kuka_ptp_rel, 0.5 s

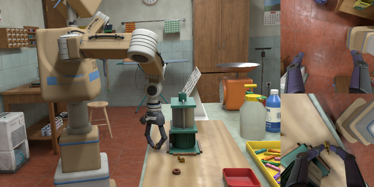R joints 93 40 -123 112 -60 -9 29, 327 -288 37, 0 0 -100, -64 76 0, 11, tips 0 -15 145, 0 13 146. L joints -40 138 -81 78 50 42 -134, 166 714 232, 0 0 -100, 0 -100 0, 126, tips 0 75 146, 0 -74 147. Torso joints 536. Base. Camera 117 -1365 470, 14 97 -19, 99 -15 -5

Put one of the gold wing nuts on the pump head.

R: PTP_REL {A1 12.75, A2 2.63, A3 3.88, A4 8.56, A5 -8.27, A6 10.07, A7 6.21}
R: GRIP(0.0)
L: PTP_REL {A1 -0.34, A2 -0.14, A3 0.24, A4 0.05, A5 -0.12, A6 -0.30, A7 -0.06}
SET_torso({t1 2.3})
